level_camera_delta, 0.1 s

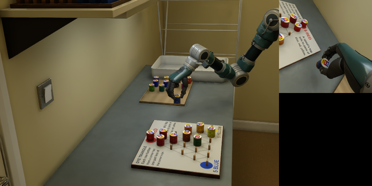R 157 588 1439, -5 100 -1, -95 -5 -31, 25, tips 15 28 124, 24 68 125, 6 68 125, -10 42 56, -22 42 51. Base. Camera 708, -1 37 93, 100 4 0

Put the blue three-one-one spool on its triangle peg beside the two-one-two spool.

R499500442500490500485t501512497i499493498m500494498r500500500l500500500 B500500500
